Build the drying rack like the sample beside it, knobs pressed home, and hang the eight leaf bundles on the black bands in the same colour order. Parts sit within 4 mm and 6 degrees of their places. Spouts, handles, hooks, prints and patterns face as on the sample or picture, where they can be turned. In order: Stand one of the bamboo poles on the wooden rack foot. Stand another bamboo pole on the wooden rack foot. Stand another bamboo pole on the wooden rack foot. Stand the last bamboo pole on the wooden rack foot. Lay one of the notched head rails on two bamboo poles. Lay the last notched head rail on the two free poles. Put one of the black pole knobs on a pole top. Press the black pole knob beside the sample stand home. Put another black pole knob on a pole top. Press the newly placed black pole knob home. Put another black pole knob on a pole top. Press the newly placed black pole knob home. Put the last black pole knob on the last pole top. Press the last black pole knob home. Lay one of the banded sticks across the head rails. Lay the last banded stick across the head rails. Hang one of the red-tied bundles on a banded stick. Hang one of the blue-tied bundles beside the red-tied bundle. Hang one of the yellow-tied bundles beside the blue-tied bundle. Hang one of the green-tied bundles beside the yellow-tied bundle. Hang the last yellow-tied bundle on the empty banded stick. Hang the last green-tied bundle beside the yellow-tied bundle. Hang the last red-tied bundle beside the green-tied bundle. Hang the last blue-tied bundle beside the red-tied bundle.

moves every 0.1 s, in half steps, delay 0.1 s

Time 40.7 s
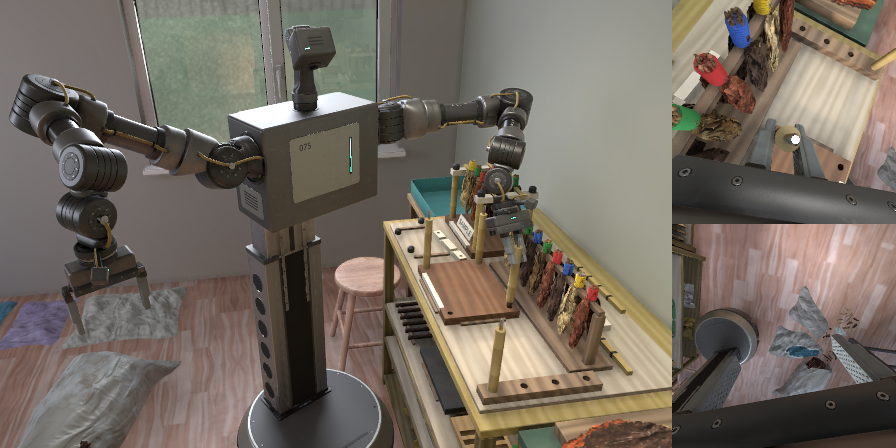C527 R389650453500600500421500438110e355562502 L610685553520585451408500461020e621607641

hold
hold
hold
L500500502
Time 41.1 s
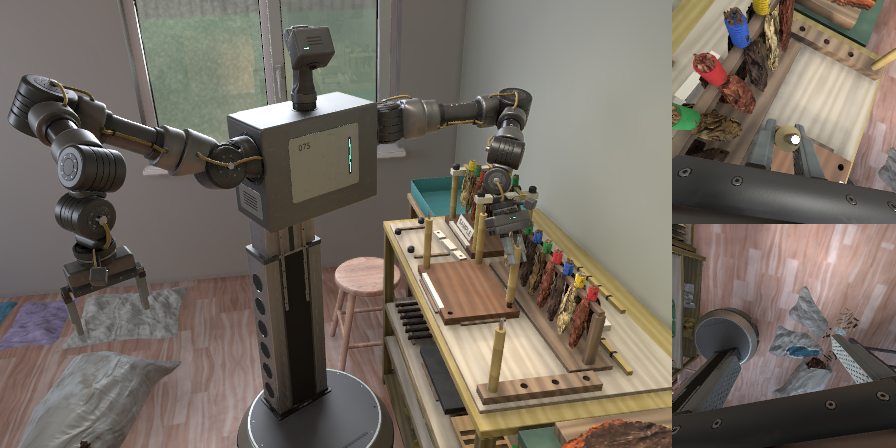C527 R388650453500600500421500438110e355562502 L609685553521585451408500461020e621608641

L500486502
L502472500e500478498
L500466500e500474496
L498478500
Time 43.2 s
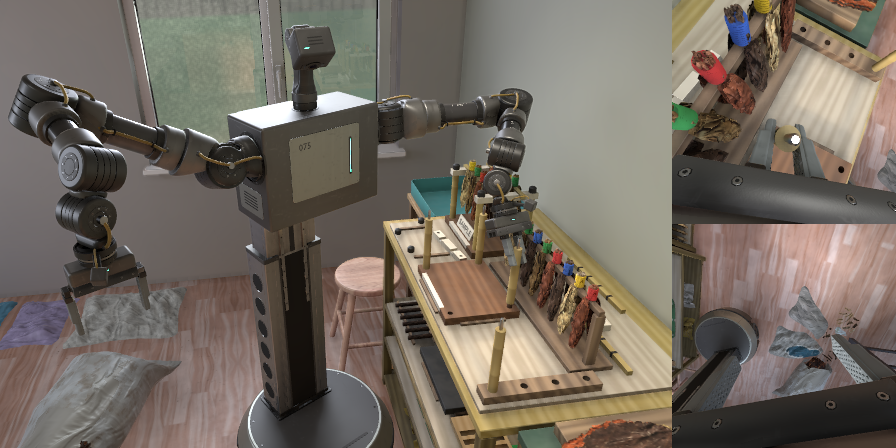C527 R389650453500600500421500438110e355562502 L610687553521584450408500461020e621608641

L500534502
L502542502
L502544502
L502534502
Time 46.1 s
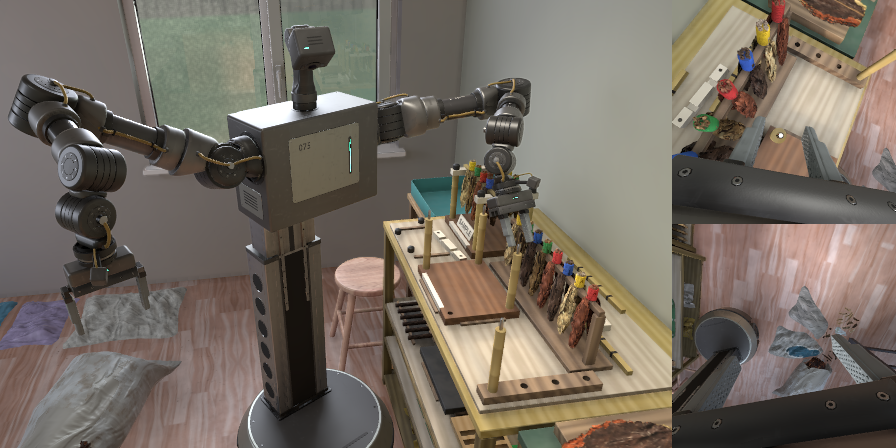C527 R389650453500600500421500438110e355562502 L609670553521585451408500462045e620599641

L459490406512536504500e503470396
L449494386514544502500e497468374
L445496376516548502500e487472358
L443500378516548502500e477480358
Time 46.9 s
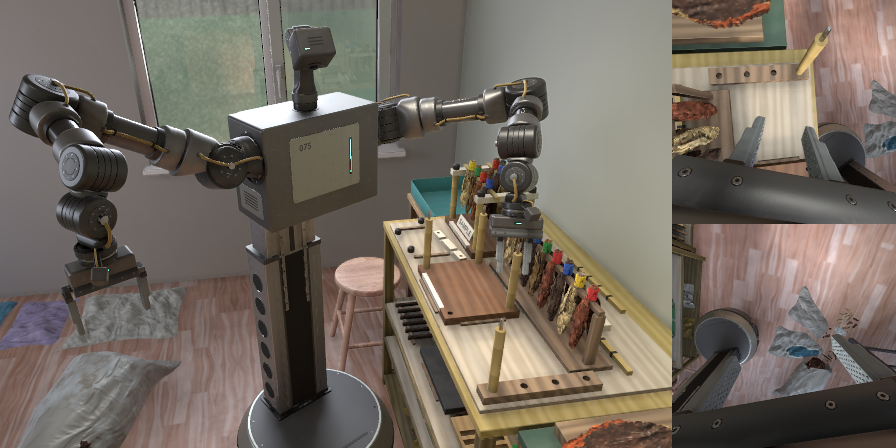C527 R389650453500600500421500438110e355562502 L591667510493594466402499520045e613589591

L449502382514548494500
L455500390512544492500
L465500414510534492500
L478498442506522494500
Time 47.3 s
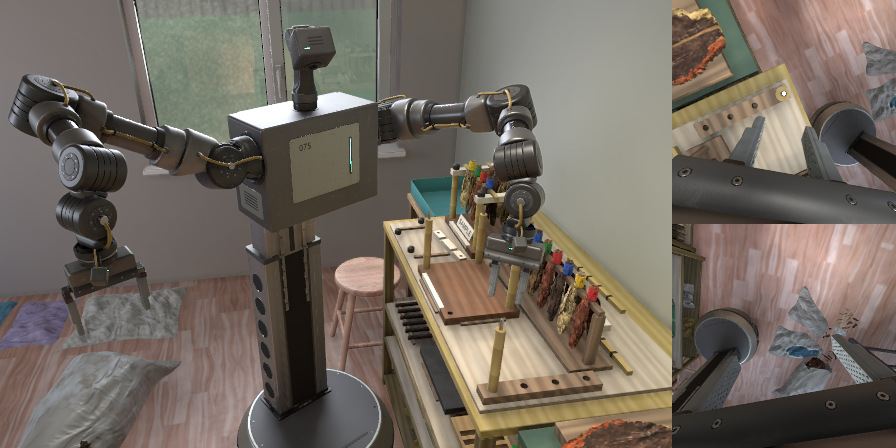C527 R389650453500600500421500438110e355562502 L580668486486597480414499551045e594587561

L492498472502510496500
hold
L504500502498500500500
hold
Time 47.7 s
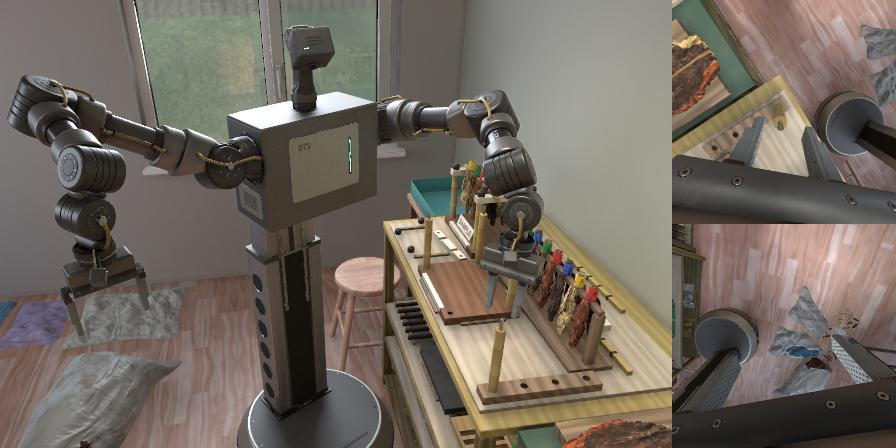C527 R388650453500600500421500438110e355562502 L577668478487598484420499560045e582587551

hold
L502518500
L504538502
L506562504
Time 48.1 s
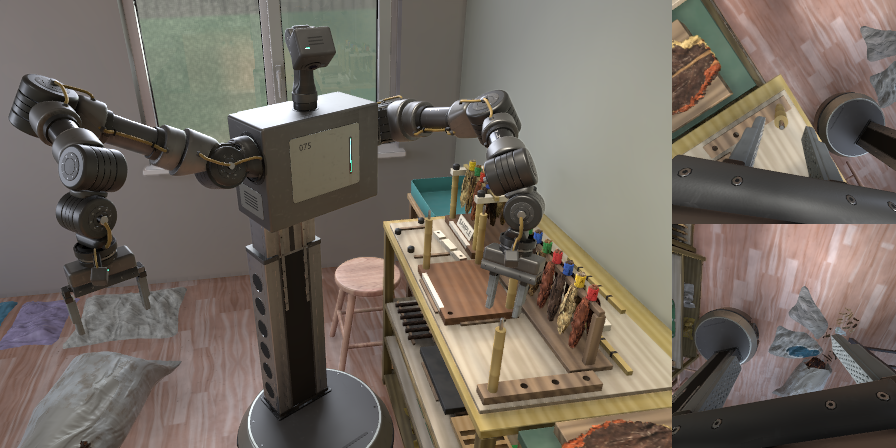C527 R389650453500600500421500438110e355562502 L577669478487598483420500560045e583588551

L506576502
L502578502
L498570500
L498554500
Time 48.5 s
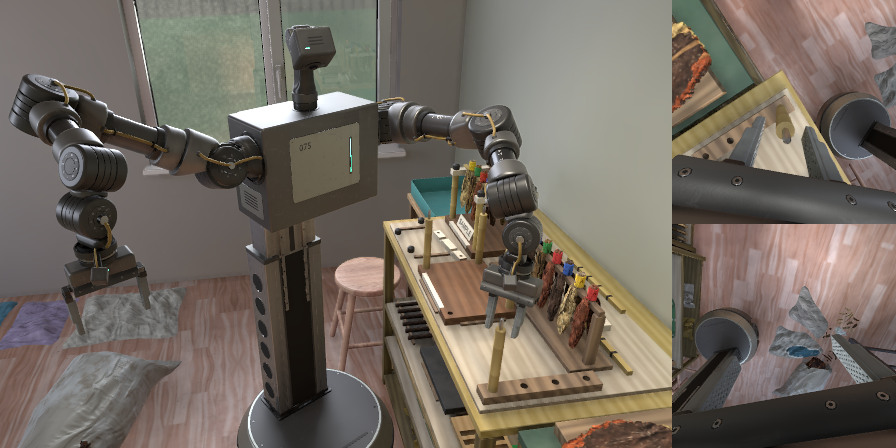C527 R389650453500600500421500438110e355562502 L578683478487598484420499560045e584597550

L500536500
L502518500
hold
hold
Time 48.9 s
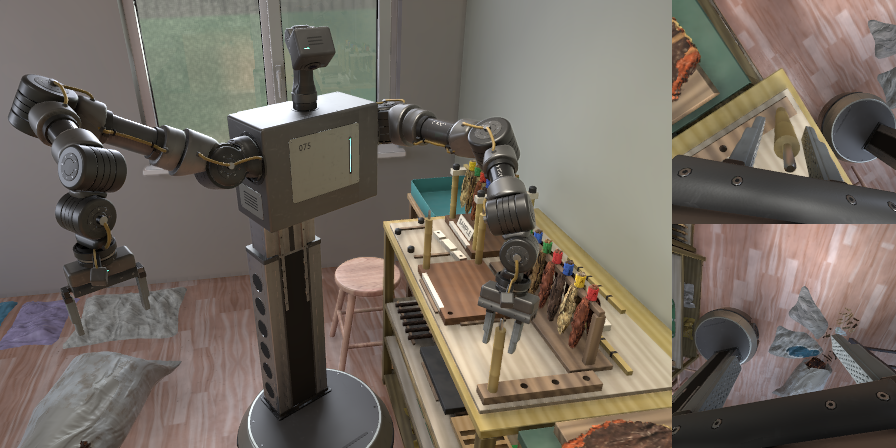C527 R389650453500600500421500438110e355562502 L578692478487598484420500560045e584603549

L500498500500500500460
L500498500500500500460
L500498502500500500460
L500500502500500500473
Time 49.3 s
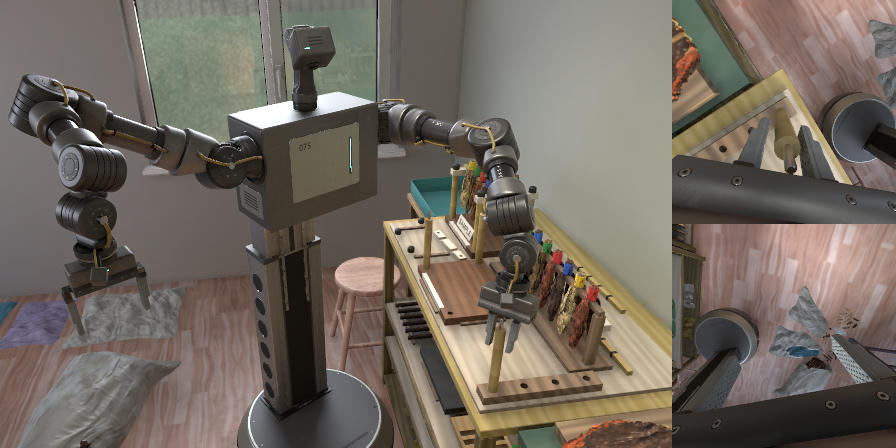C527 R389650453500600500421500438110e355562502 L578692478487598483420500560027e584603549

hold
L500500500
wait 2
L500480500
L500460500
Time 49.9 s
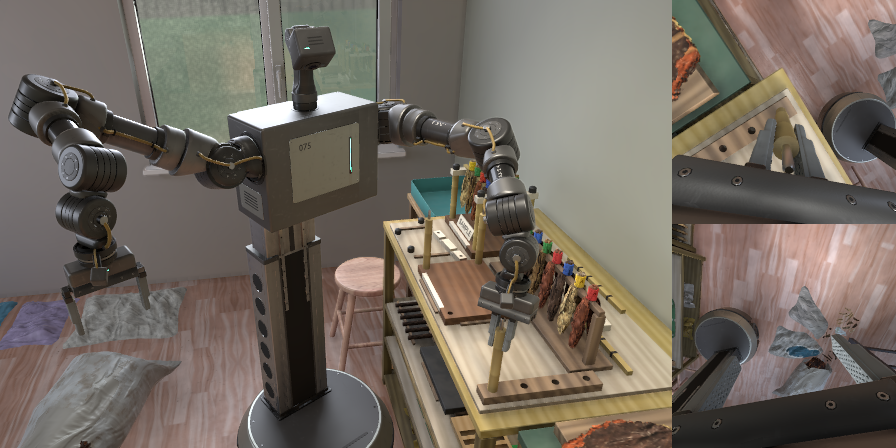C527 R389650453500600500421500438110e355562502 L578692478487598484420500560020e584603549

L502436500
L500426502
L498424502
L498436508500502500500
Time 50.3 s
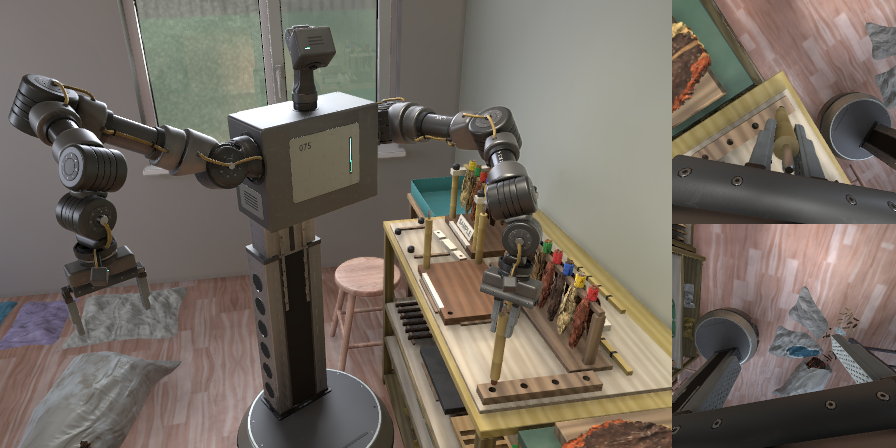C527 R389650453500600500421500438110e355562502 L578680478487598483420500560020e584595551

L496452530500504500500
L492464558500506500500
L487474592500510500500
L485482614500512500500
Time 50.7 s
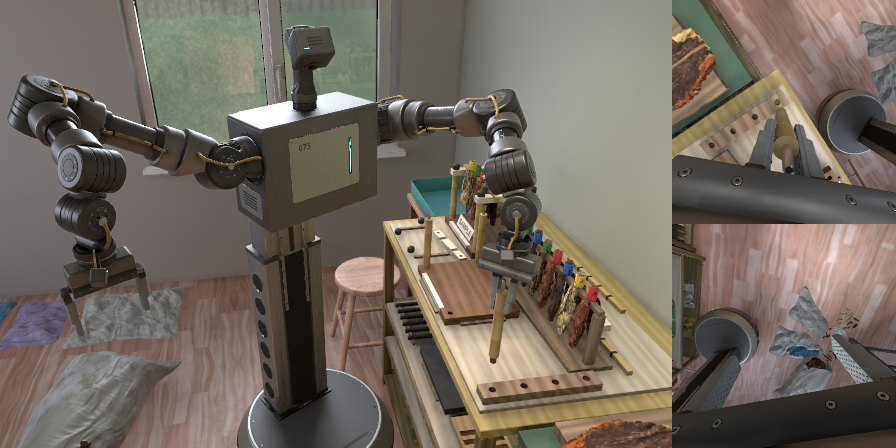C527 R389651453500600500421500438110e355562502 L577669484487598483422500562020e589587557

L483488624500512502500
L481494626502514502500
L479500626502514502500e551486588
L479502624502514502500
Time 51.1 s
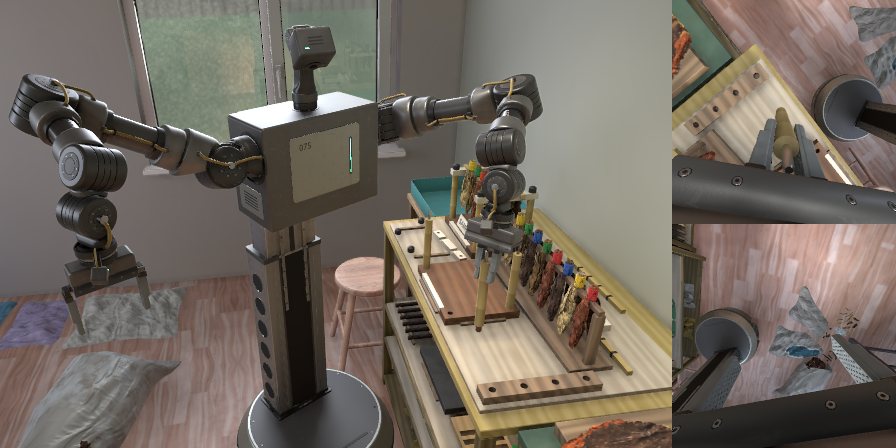C527 R389650453500600500421500438110e355562502 L573666509486598484427501569020e604583576

L479504624502514502500
L481510624502514500500
L483518616502512500500
L485526600502510502500
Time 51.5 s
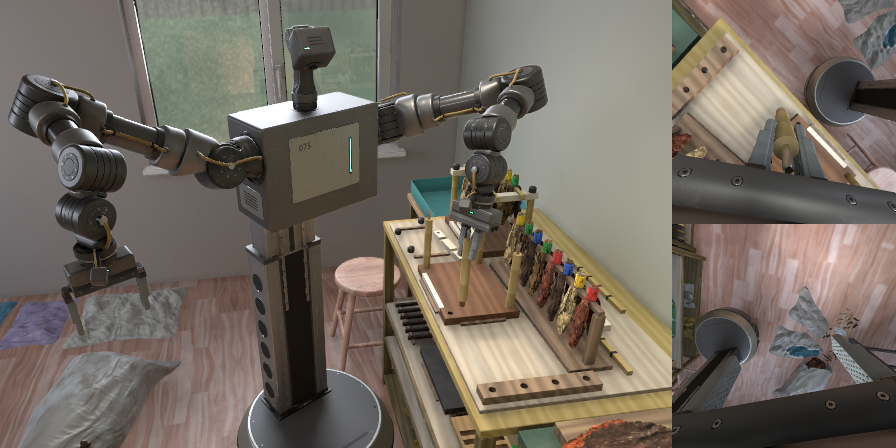C527 R389650453500600500421500438110e355562502 L569667534484598486435501576020e612582594

L489532566502506502500
L494532532
L498520510502502500500
hold
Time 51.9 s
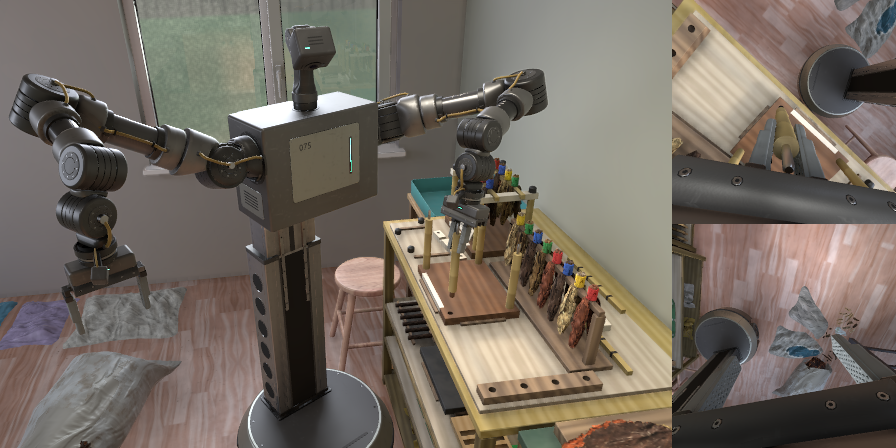C527 R389650453500600500421500438110e355562502 L567673549483598487438500579020e616586602

hold
hold
hold
L500522500e502510494
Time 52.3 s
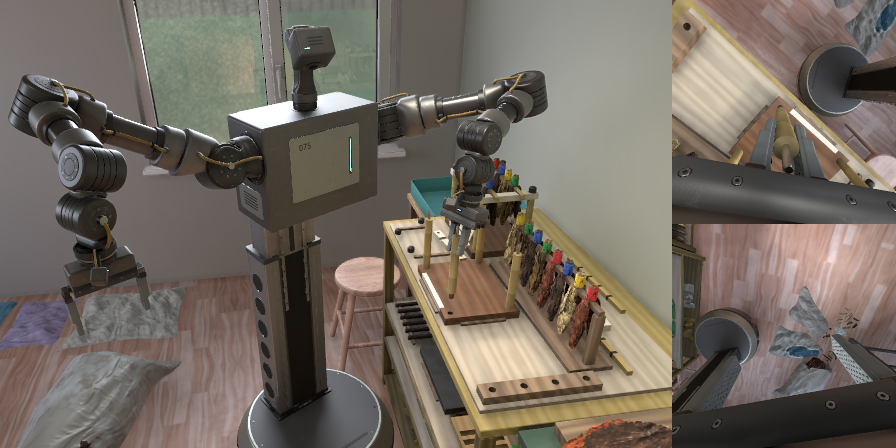C527 R389650453500600500421500438110e355562502 L567674549483598488439499579020e616587602

L500546500e504528488
L500554502e506534490
L500550502498500498500
L500540502
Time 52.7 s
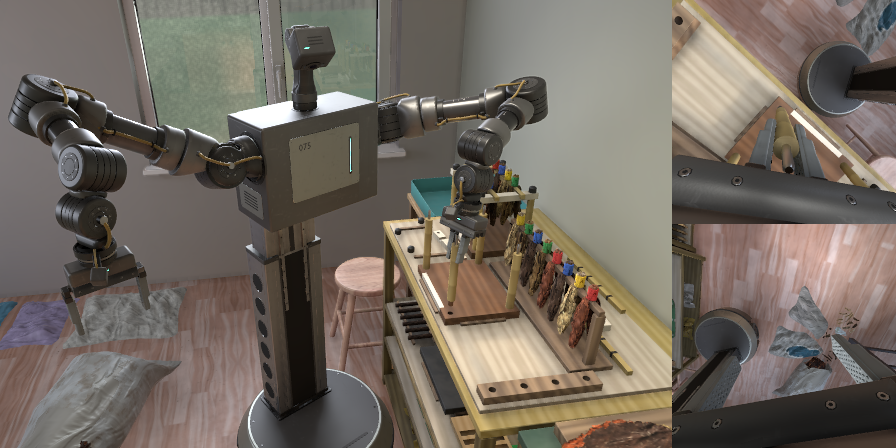C527 R389650453500600500421500438110e355562502 L567681549483598488439499579020e617591600

L500530502
L500516500
hold
hold
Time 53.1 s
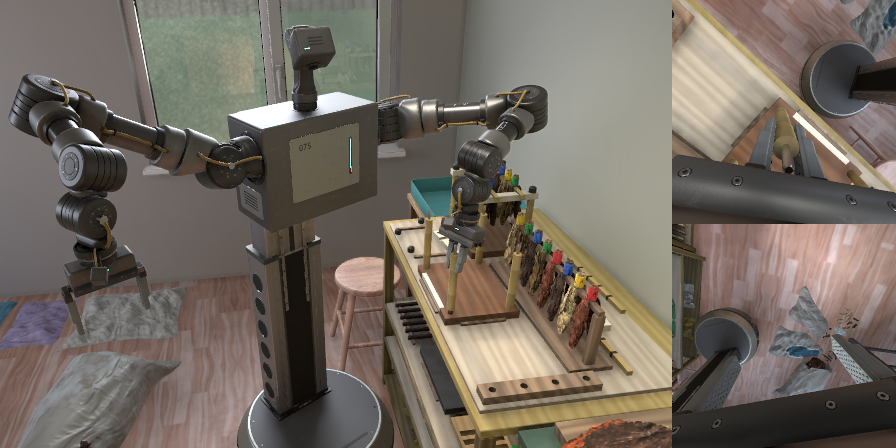C527 R389650453500600500421500438110e355562502 L567687549484598486439501579020e617596599

hold
L500516500
L500530500
L500538502
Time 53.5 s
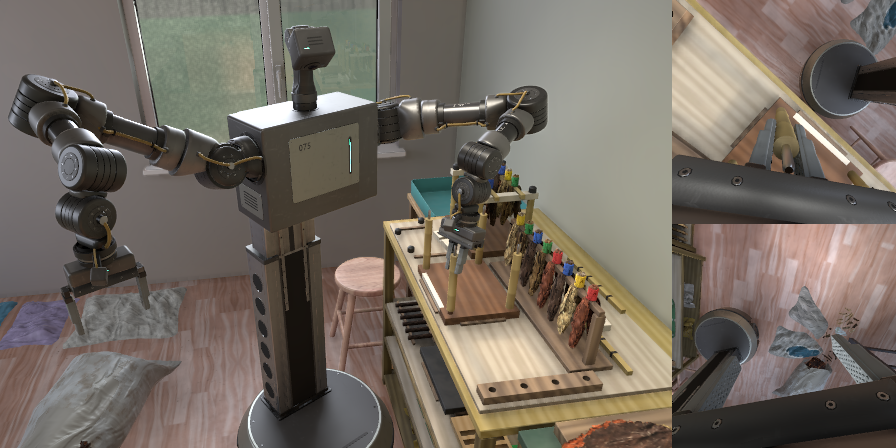C527 R389650453500600500421500438110e355562502 L566689549484598487439501579020e617597599

L502536502
L502528502
hold
hold
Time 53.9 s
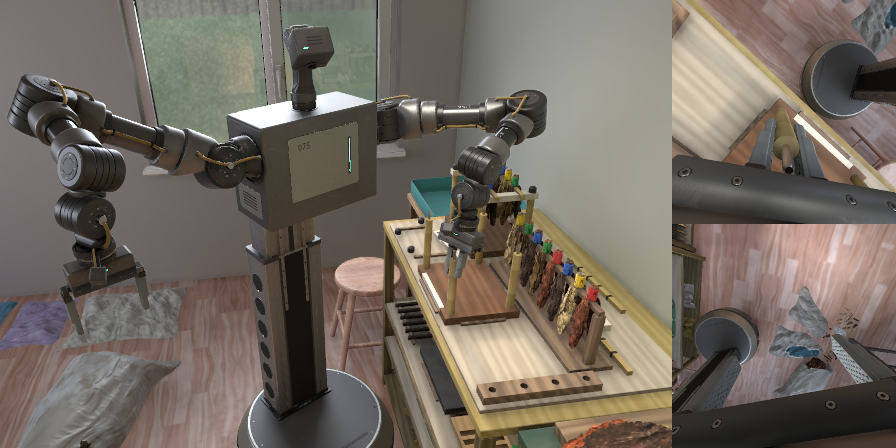C527 R388650453500600500421500438110e355562502 L566691549484598486439501579020e618599598

hold
L502514502
L502504502
L502502502
L502502502502500500525
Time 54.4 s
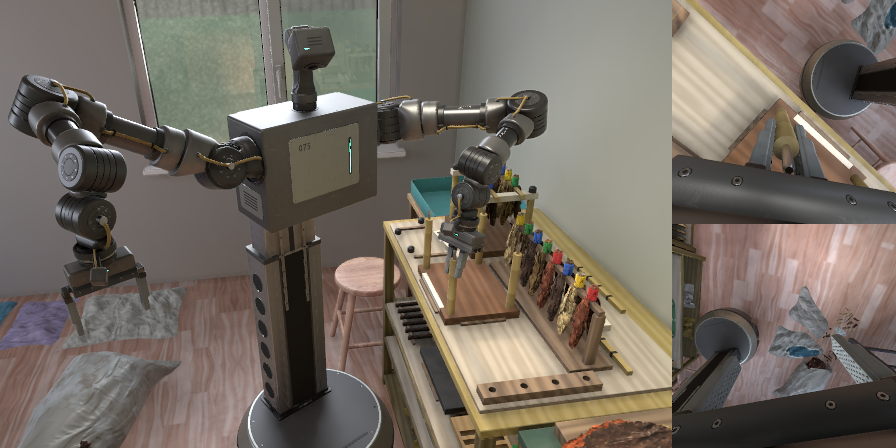C527 R389650453500600500421500438110e355562502 L566691549484598486439501579020e618599598

hold
hold
hold
hold
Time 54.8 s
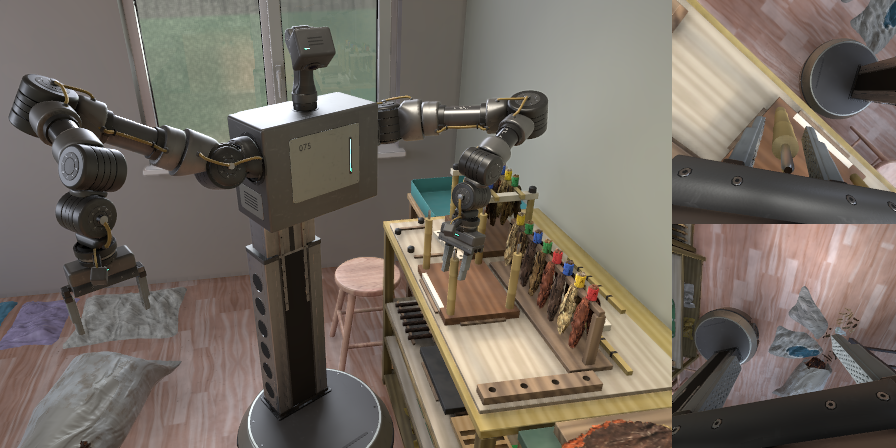C527 R389650453500600500421500438110e355562502 L567692550484598487439500579045e618600598

hold
hold
L500476500
L500448500
L500420500e494438516
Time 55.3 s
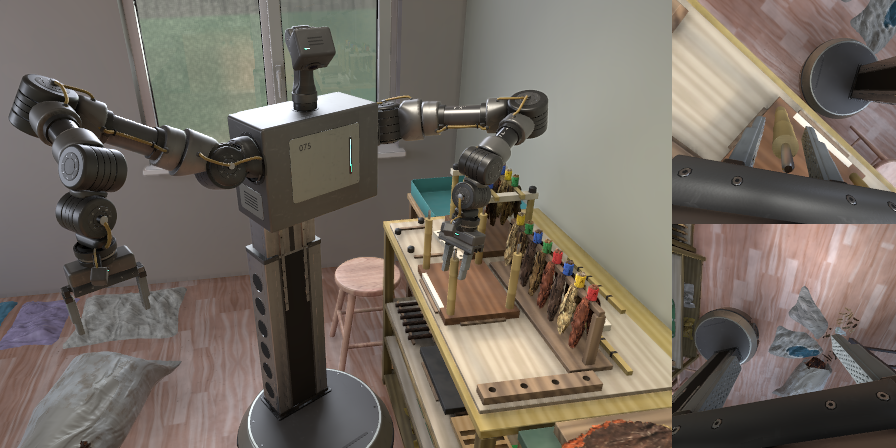C527 R389650453500600500421500438110e355562502 L567690549484598487439500579045e618598598

L500406500500498500500e490426522
L502416500e490436524
L514438502500496500500
L548458508500488500500
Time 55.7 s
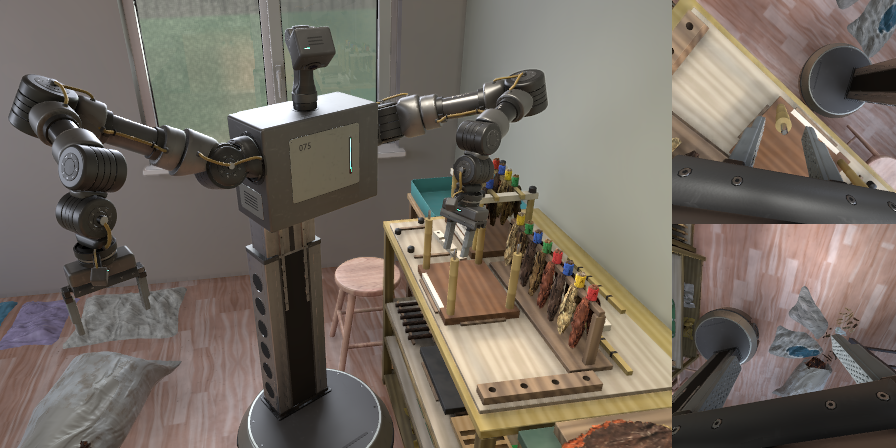C527 R389650453500600500421500438110e355562502 L567672549484598486438501578045e616585603

L584470511500478500500
L612480517502470502500
L628488519502464502500
L634494521500462500500e507512570
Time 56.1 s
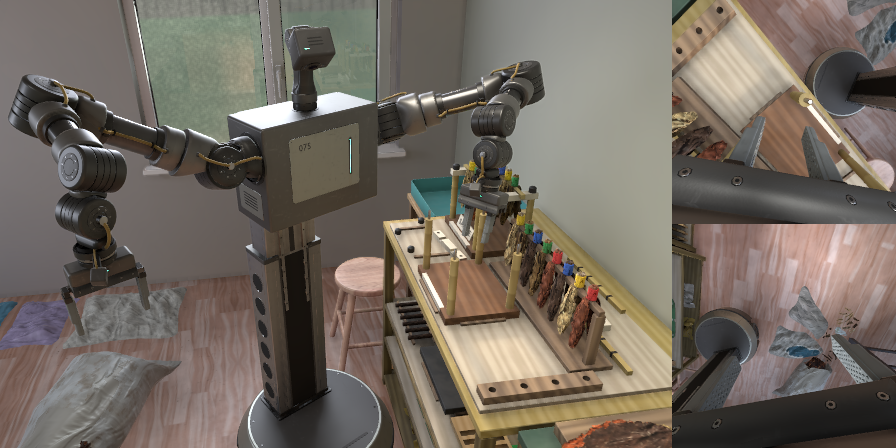C527 R389650453500600500421500438110e355562502 L582665551486598485428500569045e618583616

L636496519500462498500e504510560
L636498517500462498500e502510542
L636504519502462498500
L636510521502462498500
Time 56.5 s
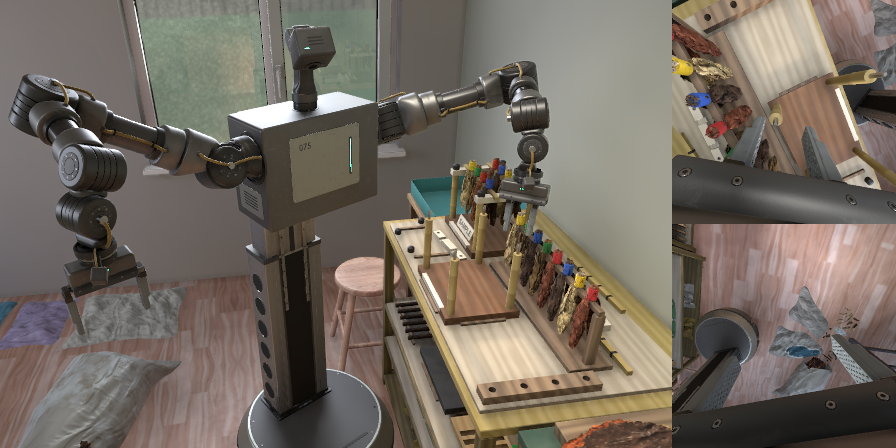C527 R389650453500600500421500438110e355562502 L610664556489598481412499547045e619586629

L634520521500462498500
L632536519500464498500
L624550517500466498500
L614570515502468498500
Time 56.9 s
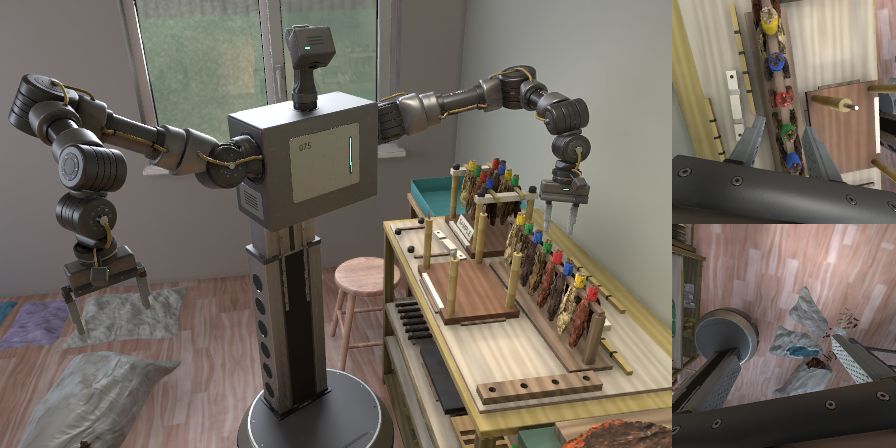C527 R389650453500600500421500438110e355562502 L638668560494598479402499522045e620590631

L600588513500472498500
L582608511500478498500
L562622510500482498500
L540626506500488498500e504564462
